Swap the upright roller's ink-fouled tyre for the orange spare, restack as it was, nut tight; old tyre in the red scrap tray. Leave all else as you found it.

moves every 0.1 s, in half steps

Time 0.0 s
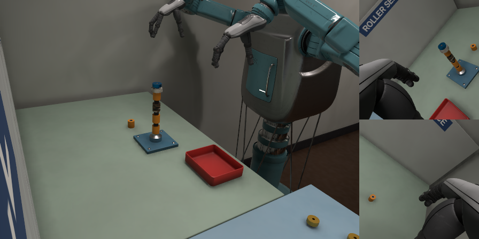C525 R488541540500600500405500468096t515488623i521606624m504606625e509515618 L540545461500600500595500532096t515512623i521394624m504394625e610527422

hold
B503503502
B510510508
B519521516
B527531523
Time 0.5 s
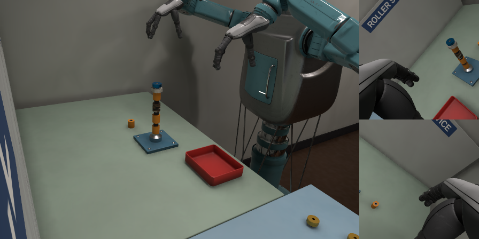C525 R485541528500600500406500465096t515488623i521606624m504606625e505515610 L540545452500600500594500535096t515512623i521394624m504394625e611527416

B534538528
B538543531
B539545533
B539544533
B536541531
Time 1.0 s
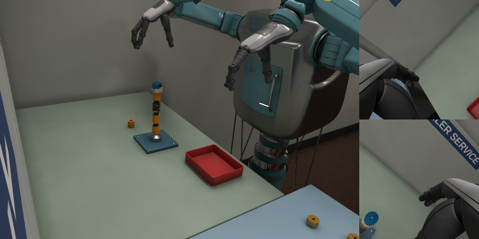C525 R479541482500600500411500454096t515488623i521606624m504606625e489515567 L542545412500600500589500546096t515512623i521394624m504394625e617527387

B531535526
B524527520
B516517513
B507507506
hold
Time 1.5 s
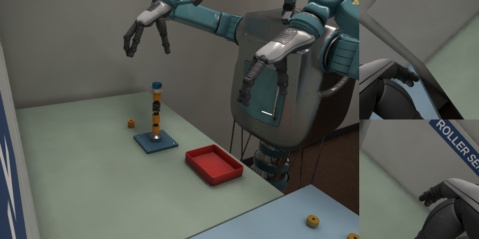C525 R478541461500600500414500449096t515488623i521606624m504606625e483515542 L545545395500600500586500551096t515512623i521394624m504394625e622527371

hold
hold
hold
hold
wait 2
Ri499500500m500495500
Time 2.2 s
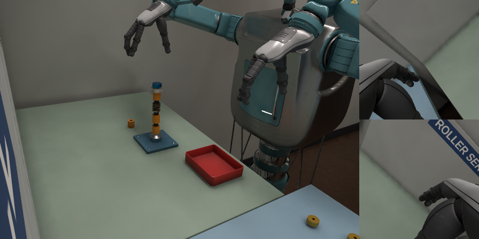C525 R478541462500600500414500449096t515488623i521606624m504606625e483515542 L545545396500600500586500551096t515512623i521394624m504394625e622527372

Ri497500500m500471496
Ri495500500m501447477
Rm502449460
Ri497500500m502470456
Rm501490472
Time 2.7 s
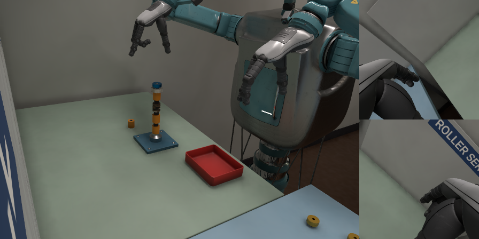C525 R478541461500600500414500449074t515488623i516604624m505548594e483515542 L545545395500600500586500551096t515512623i521394624m504394625e622527372

hold
hold
hold
Li499500500m500505500
Li497500500m500529496
Li496500500m501553477
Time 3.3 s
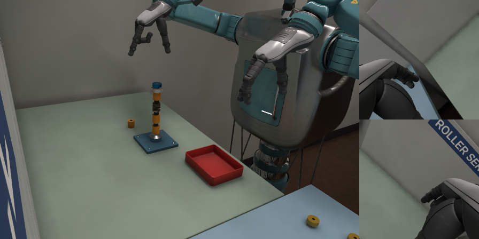C525 R478541461500600500414500449072t515488623i515605624m506544575e483515542 L545545396500600500586500551096t515512623i520394624m504405625e622527372

Li496500500m502551460
Li497500500m501530456
hold
hold
hold
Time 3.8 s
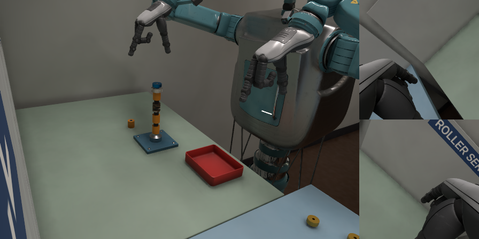C525 R478541461500600500414500449072t515488623i515605624m506544575e483515542 L545545395500600500586500551071t515512623i516396624m506456575e622527372

hold
R502490500e499508494 L502490500e496502501
R502472500e502510488 L502474500e490496503
R502456502500500502500e506500485 L502458502e489484505
R502448502e510490485 L502448502e487474506
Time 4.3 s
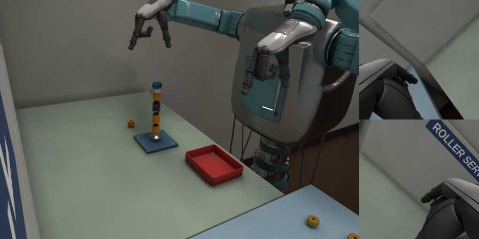C525 R478535462500600500414499449072t515488623i515605624m506544575e483516540 L545540396500600500586500551071t515512623i516396624m506457575e620526372

R502444500e512482483 L500442502e485470506
R500448500e512484483 L500448500e485474506
R498458500e512486485 L498458498e489476507
R498466498e512490487 L498466498e493478507
R498478498500500498500e512498487 L498476500e497484508
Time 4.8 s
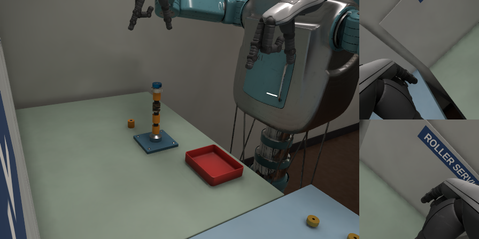C525 R478522462499600500414499449072t515488623i515605624m506544575e486512536 L545527396500600500586500551071t515512623i516396624m506457575e617519374

Re508512487 L498492500e495498505
R498502500 Le496506501
hold
hold
hold
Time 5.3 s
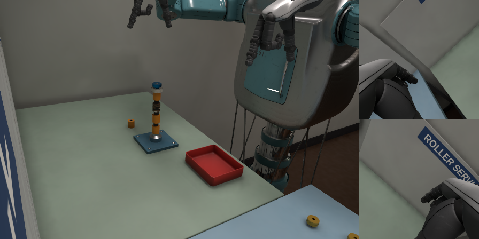C525 R478522461500600500414500449072t515488623i515605624m506544575e487513534 L545526395500600500586500551071t515512623i516396624m506457575e616519375

R503518508496494497500t500501500i500495501e495510526 L487512519504500503500t500499500i500502500e500494500
R504542515491488493500t500506501i500489501e489524551 L471530537509500505500t500494501i500507501e494500501
R505566525486482486500t500511501i500485501e491550571 L458546557515500510500t500489501i500512501
R506580531482478484500t500515501i500487500e495572582 L450556570519500513500t500485501
R508588531480476481500t500513500i500487500e504580589 L446562576521500513500t500487500i500505498
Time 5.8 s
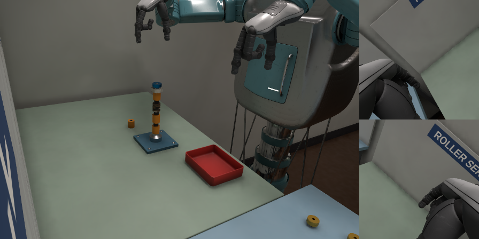C525 R479534466509599491421501439053t515499624i515589625m506544575e486523548 L537535407494599509586500551053t515501624i516409626m506457575e612522375

R508588531480476481500t500512500i500487500e517586585 L444562575522500513500t500488500i500507499
R508586531480476483500t500513500i500493500e526582580 L444562575522500513500t500488500i500511500
R508582529480478483500t500512500i500495500 L446562576521500513500t500495500i500506500
R505566523484482486500t500501500 L444562575521500513500t500496500i500505500
R504546517489488491500t500506499i500489499m500500498 L444562575521498513500t500497500i500504500e459570537
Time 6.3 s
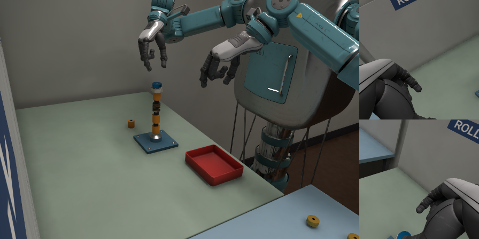C525 R482555473526594478435500424030t515516624i515577625m506544575e492541568 L522551427483594528586500551035t515487624i516419625m506457575e601536381

R503524508495494495500t500502500i500498500m501500500 L446562574521498513500
Rt500499500 L448558570519500513500t500496500i500505500m500500499
Rt500501500m500500501 L458548557515500510500t500499500i499500500
L470534540511500508500
Rt500502500 L485516520
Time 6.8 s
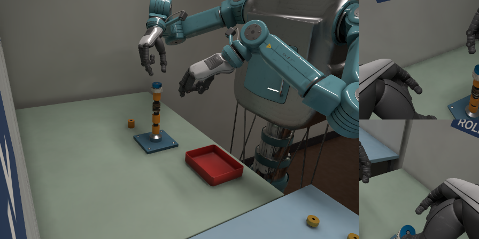C525 R483558474529593476437500422027t515518624i515575625m506544574e493543571 L509564444475587542586500552029t515484624i515423626m506457574e593550391

L497506506502500502500
R500500500
hold
hold
R500504500505502505500 L500500500
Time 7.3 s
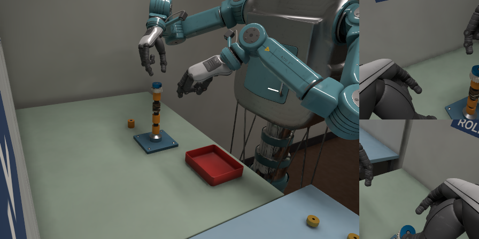C525 R483558474529593476437500422026t515519624i515575625m506544574e493543571 L509565445474587543586500552030t515484624i515422626m506457574e593551391

R502508498509504509500
R503508496511508511500
R502510498512508514500
R502510498512508514500
R504512499512508514500
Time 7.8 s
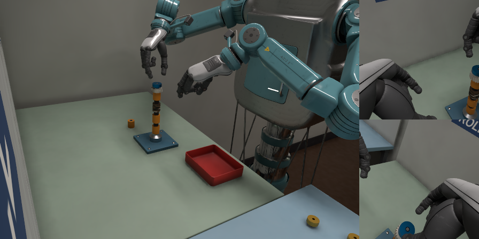C525 R483561474518597484433500426026t515519624i515575625m506544574e492542567 L509565445474587543586500552030t515484624i515422626m506457574e593551391

R504510499514508514500
R502510498514508514500
R502510498512508514500
R502512498513508512500
R503512496513508512500
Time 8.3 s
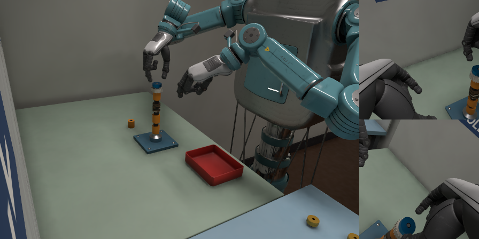C525 R483564474505600495427500431026t515519624i515575625m506544574e491542561 L509565445474587543586500552030t515484624i515422626m506457574e593551391

R502512498511508511500
R502514498507504507500
R500520500t500502500i500498500
R500522500t500508500i500492500
R500520502t500502500i500497500
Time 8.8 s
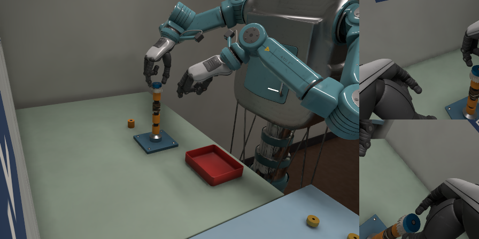C525 R483568473500600501425500434022t515521624i515572625m506544574e491543558 L509565445474587543586500552030t515484624i515422626m506457574e593551391

R500512500t500507499i500494499m500500499
Rt500501500i500498500m499500500
Rt500503500i500496500m500500501
Rt500502500i500502500m500500501
Rt500503500
Rt500501500i500498500
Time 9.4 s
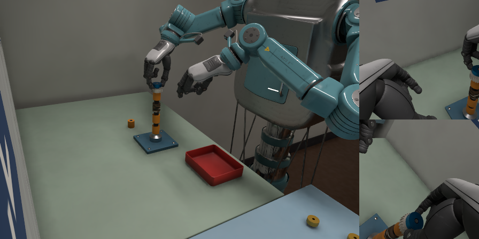C525 R483570473500600500425500434016t516526624i516570625m506543575e492544559 L509565445474587543586500552030t515484624i515422626m506457574e593551391

Rt500509498i501488498m500500498
Rt501518495i502480495m500500497
Rt502522493i503478493m500500497
R500500500500480500500m500500497
R500500500500442500500t502522493i503478493m500500497
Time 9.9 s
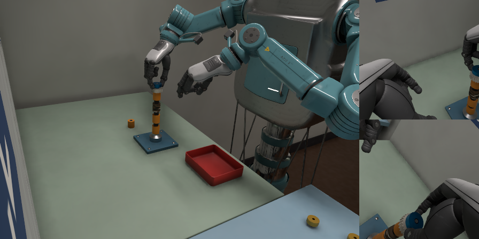C525 R483570473500600501432500426012t516528624i516566625m506544571e492544560 L509565445474587543586500552030t515484624i515422626m506457574e593551391

R500500500500414500500m500500497
R500500500500404500500m500500497
R500500502500404500500
R500502502500404498500i504478492m500500497
R500500502500404498500
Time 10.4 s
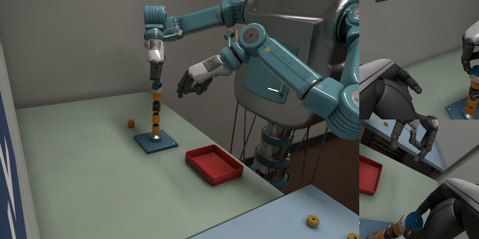C525 R483570473500600500502500400012t517529624i515566625m506544567e491540565 L509565445474587543586500552030t515484624i515422626m506457574e593551391

R502500500500402500500t500521493m500500497
R502502500500402500500
R502500502502402500500
R502500502502424500500t500521493m500501499
R502500502500460500500
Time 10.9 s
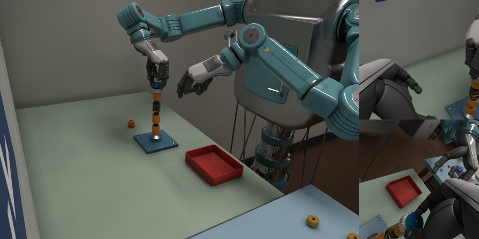C525 R483570473501600500577500436012t515529624i516566625m506544563e489537550 L509565445474587543586500552030t515484624i515422626m506457574e593551391

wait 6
Rt504521493
hold
hold
hold
hold
Rt503516495i502483494
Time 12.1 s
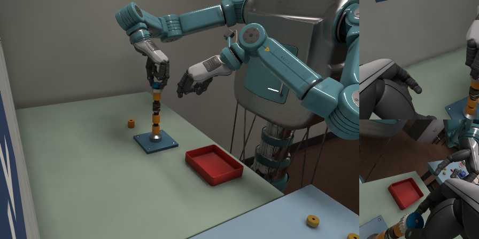C525 R483570473501600500578499438012t514529624i516566625m506545563e489537548 L509565445474587543586500552030t515484624i515422626m506457574e593551391

Rt501505499i500494499
Rt500499500i500501500
Rt500499500
Rt501499500i501501500
Rt500498500i500502500
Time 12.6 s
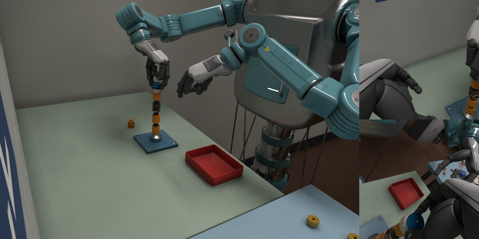C525 R483570473500600500578500438016t514526624i516569626m506545563e489537549 L509565445474587543586500552030t515484624i515422626m506457574e593551391

Rt500493500i500505500m500500502
Rt501491500i500508500m500499506
Rt501493500i500505500m500498507
Rm500499507
Ri499500500m500500505
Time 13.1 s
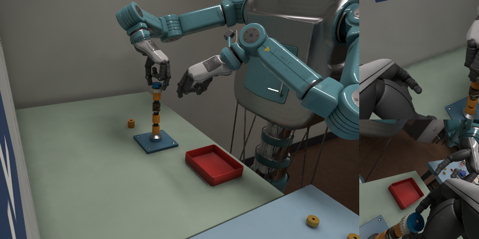C525 R483570473500600500578500438027t515518624i516576626m506543571e489537549 L509565445474587543586500552030t515484624i515422626m506457574e593551391

hold
R498500500m500501502
R491498507
R486498514
R490498527500506500500
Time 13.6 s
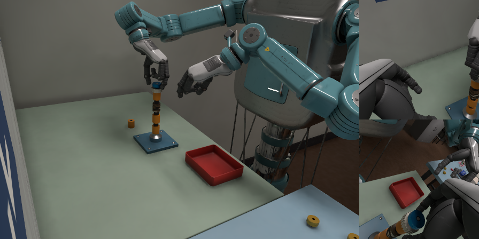C525 R481569475500600500578500438028t515517624i515577626m506544574e489536549 L509565445474587543586500552030t515484624i515422626m506457574e593551391

R499500538500514500500
R490500543502516502500
R477500539502516500500i501493499
R463500519500516500500i500491499e499490522
R460502501500518500500i499492499
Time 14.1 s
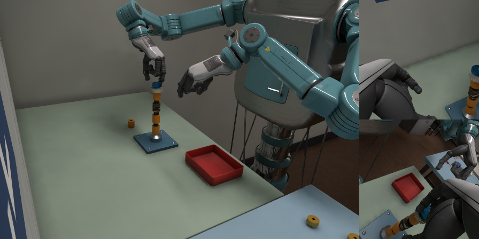C525 R478569484500600500570500429028t515517624i517576625m506544574e489537559 L509565445474587543586500552030t515484624i515422626m506457574e593551391

R468500480500518502500i498496499
R484502466500518500500i499500500
R505500462500516500500i499503500
R523502467500516500500i499505501
R541502479500516500500i500507501
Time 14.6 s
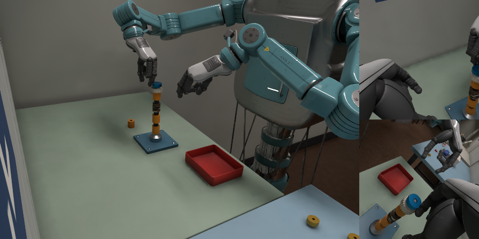C525 R474569477500600500559500419024t515517624i515568624m506544574e489536556 L509565445474587543586500552030t515484624i515422626m506457574e593551391

R549502494500516500500i500509501
R548502518500514500500i501507501
R534502537500514500500
R510502544500516500500i502497500
R491502541500516498500i501495500
